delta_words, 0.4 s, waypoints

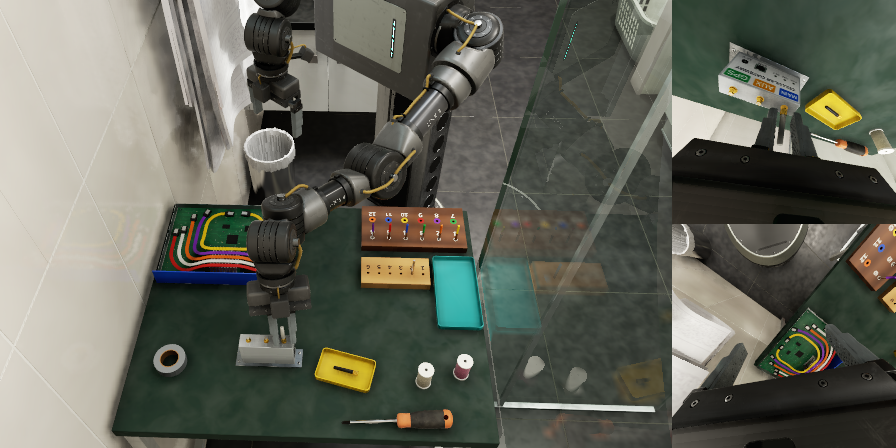R -133 842 987, 0 100 0, 75 0 -66, 110. L -102 986 534, 5 92 -38, 99 0 15, 20. Camera 1077, 0 77 63, 100 0 0

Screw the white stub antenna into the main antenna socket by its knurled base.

R right 0 L left 2 away 1 ccw 19
